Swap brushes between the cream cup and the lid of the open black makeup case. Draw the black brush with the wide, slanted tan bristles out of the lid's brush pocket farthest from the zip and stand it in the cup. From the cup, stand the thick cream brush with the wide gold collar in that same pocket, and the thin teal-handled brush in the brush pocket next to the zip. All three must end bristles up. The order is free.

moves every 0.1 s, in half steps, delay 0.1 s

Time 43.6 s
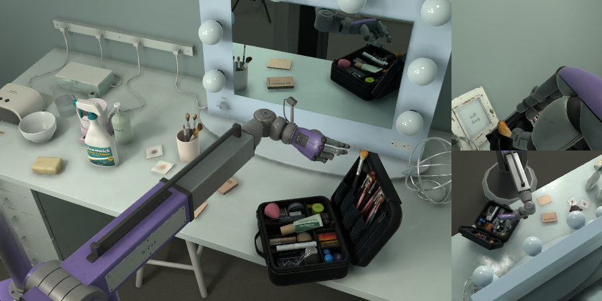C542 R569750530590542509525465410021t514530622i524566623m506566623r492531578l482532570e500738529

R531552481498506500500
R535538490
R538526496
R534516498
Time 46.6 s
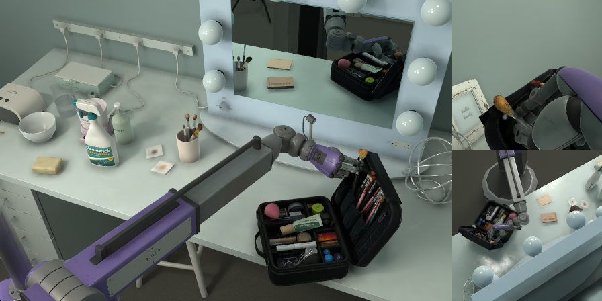C542 R582762527590543505522464409006t515536621i524557622m506557623r492528567l483530558e513751529

R497478505503496491500
R494474503503496491500
R492474503503496491500
R495476505503498491500t502511497r500501498
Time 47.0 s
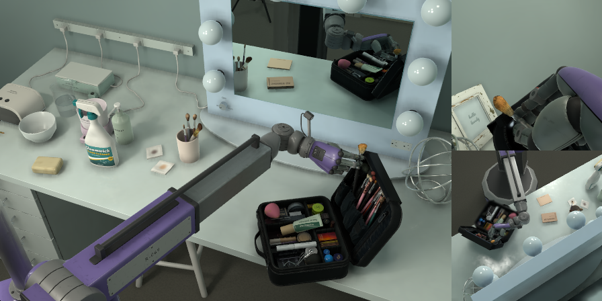C542 R581758529592537508522465409006t515536621i524557622m506557623r492528565l483531557e512750529

R496482503
hold
hold
hold
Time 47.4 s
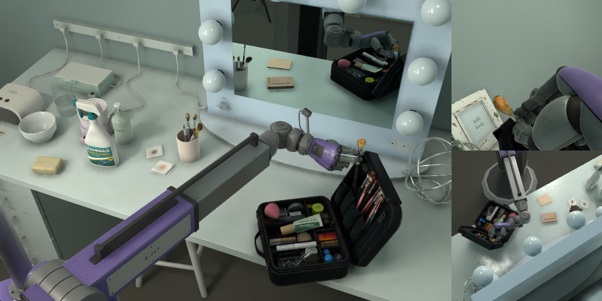C542 R581755529593535509522465409006t515536622i524557622m506557623r492529564l483531557e511748529

R500490502
R501480506
R502464512
R501448516
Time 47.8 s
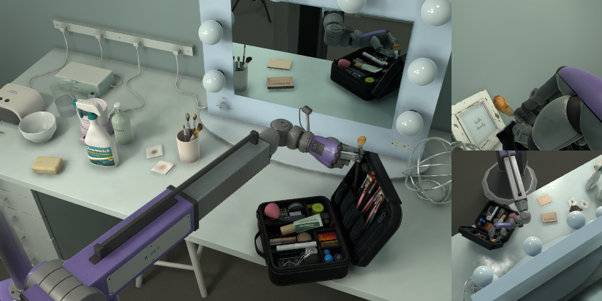C542 R581753531593535509522465409006t515536622i524557622m506557623r492529564l483531557e511747530

R490438516
R473434511
R447440509500496500500
R426452508500494500500
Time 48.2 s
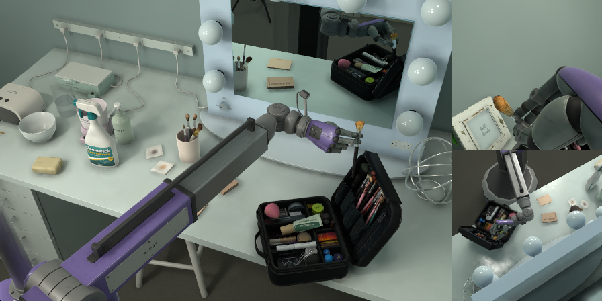C542 R578741534593535509522465409006t515536622i524557622m506557623r492529564l483531557e509737533

R412468519502488500500
R406482534502484502500
R404492544502480502500
R405496548500478502500
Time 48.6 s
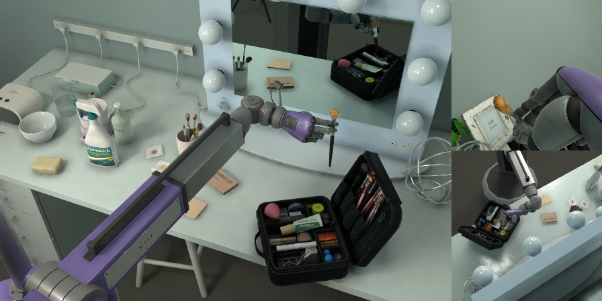C542 R559735540592536518531466411006t515536622i524557622m506557623r492529564l483531557e492730533

R403498551501476504500
R401500553503476504500
R403500553503478504500
R403500553503476504500
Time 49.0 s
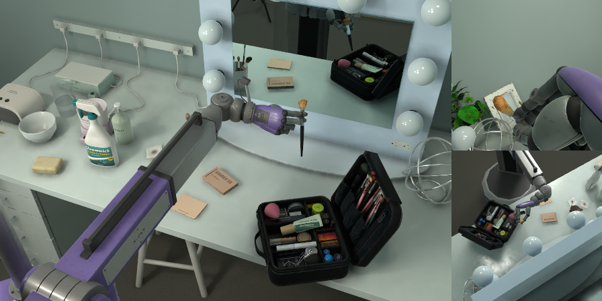C542 R539735552587537533546468417006t515536622i524557622m506557623r492529564l483531557e473729534

R403498553503476504500
R401498553503476504500
R403498553501476504500
R403500553501476504500
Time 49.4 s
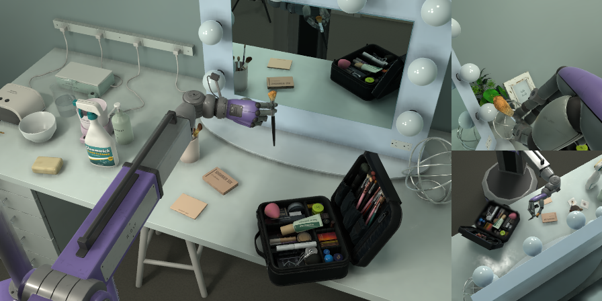C542 R518736564579539548560470426006t515536622i524557622m506557623r492529564l483531557e455729535

R405500552503476504500
R403498553503476504500
R403498553503476504500
R403498553501476504500
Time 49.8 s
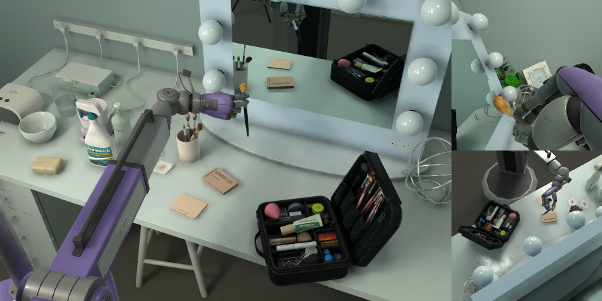C542 R498736576569540561572472436006t515536622i524557622m506557623r492529564l483531557e439728537

R405500552501476504500
R405500552503476504500
R405500552503476504500
R404498555503476504500
